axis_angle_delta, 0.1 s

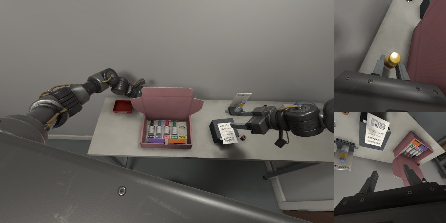R 483 -189 259, 32 54 -78, -84 54 3, 70. L 597 238 82, 24 -66 -71, -94 -34 1, 29. Base. Head 15 58. Camera 117 18 793, 52 14 -84, 26 -97 0

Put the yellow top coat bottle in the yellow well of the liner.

right position: -1.4 6.5 2.6; rotation: 0.45 -0.04 0.89 9.3; gripper: 4.4
left position: -0.6 0.9 3.7; rotation: -0.98 -0.02 -0.22 4.7; gripper: 0.0
base: 0.0 0.0 0.0
head: 0.1 0.0
